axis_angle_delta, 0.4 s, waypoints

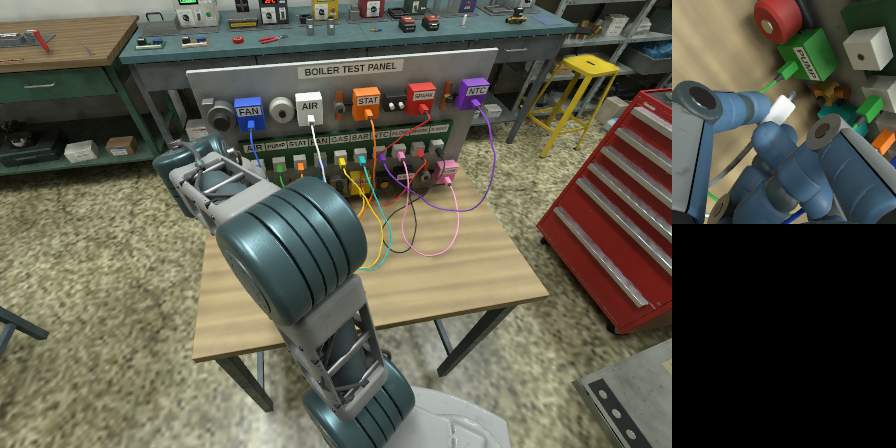R 500 448 195, 57 9 -82, 46 -86 22, 0, tips 0 -26 158, -23 0 98, 0 -15 134, 0 0 150. Base. Head 9 50. Camera 16 176 697, 64 10 -76, 15 -99 0

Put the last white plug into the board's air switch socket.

position: 6.5 -0.1 -0.4; rotation: -0.28 -0.18 -0.94 6.2; thumb: 0.0 2.9 -1.5; index: 0.0 0.0 0.0; middle: 0.0 0.4 0.6; ring: 1.5 0.0 -1.3
base: 0.0 0.0 0.0
head: -0.1 0.0
